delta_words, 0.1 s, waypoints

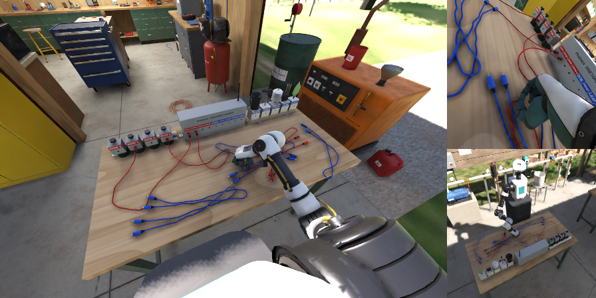R 89 621 434, -1 100 0, -95 -1 30, 0, tips 18 39 107, 20 52 108, 7 44 65, -10 42 57, -22 41 52. Base. Head -22 48. Camera 635, 0 75 66, 100 0 0

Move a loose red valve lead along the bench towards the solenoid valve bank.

R left 40 up 19 near 25 tipaway 1 ccw 4 tipleft 5t501508495i501492495m500501499r500501499l500500499 B500500500 E501500
